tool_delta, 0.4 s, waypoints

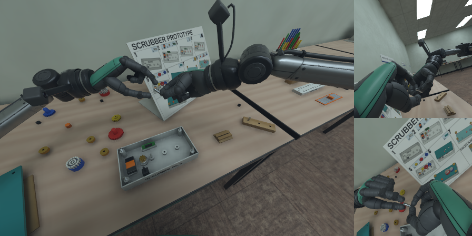R -48 191 270, -87 41 -27, -12 36 93, 0, tips 18 38 107, 19 54 108, 7 44 64, -10 43 57, -22 41 52. L -72 169 273, 85 52 -3, -50 79 -35, 13, tips 15 -27 124, 15 -66 125, 6 -43 74, -10 -40 66, -21 -39 60. Base. Head 0 26. Camera 371, 0 72 69, 100 0 0

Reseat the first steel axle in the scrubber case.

R500500500t500503498i501496497m500500500r500500500l501499501 L500499511500500500500t500500500i500500500m500500499r500500499l500500500 B500500500
